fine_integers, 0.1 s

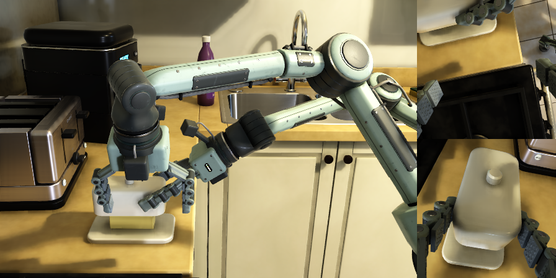R 576 415 996, 59 59 -54, 70 -71 -1, 74. L 475 499 1037, 24 -25 -94, -71 -70 0, 116. Camera -32 873 1403, 65 -67 -36, -71 -70 1
57619,41507,99593,-22929,-9391,-12408,7423,47472,49880,103658,27370,-11418,4860,11599

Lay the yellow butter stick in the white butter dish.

57621,41503,97493,-22913,-9399,-12463,6514,47446,49889,103671,27367,-11409,4861,11600
